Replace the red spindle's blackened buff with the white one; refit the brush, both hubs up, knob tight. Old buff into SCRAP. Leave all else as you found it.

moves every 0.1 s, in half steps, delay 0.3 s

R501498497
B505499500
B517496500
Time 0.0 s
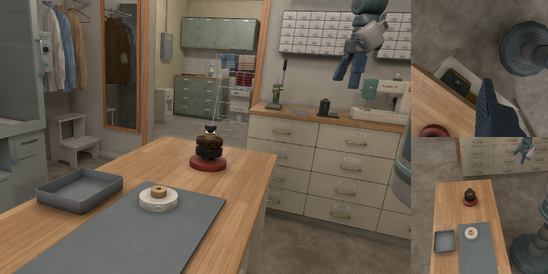C515 R623516482500600500507500400090e629373429

B533492500
B546488500
B553487500
B552487500
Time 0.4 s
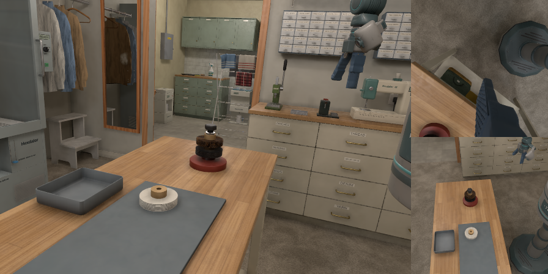C515 R620516482499600500507500400090e626373429

B544489500
B531492501
B515497501
hold
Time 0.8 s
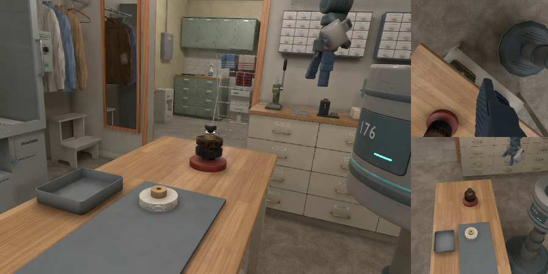C515 R597516486500600500507500400090e606373433

hold
hold
hold
hold
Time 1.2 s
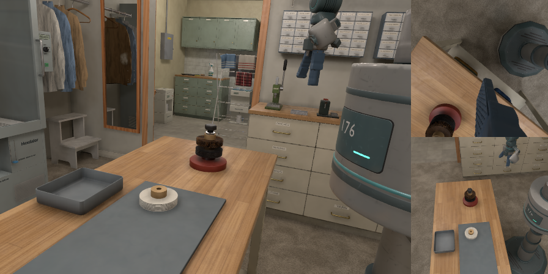C515 R592516487500600500507500400090e598373434

hold
hold
hold
R490500498500516500470
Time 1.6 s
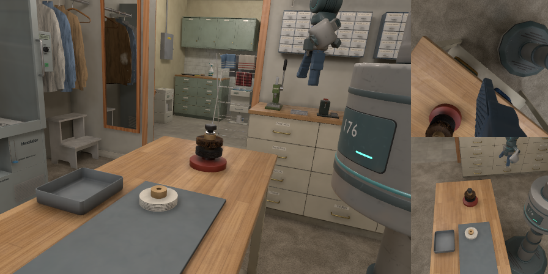C515 R592516487500600500507500400090e598373434

R477504498502532499500
R460508500502544499500
R449512500500550500500
R436514505501556502500
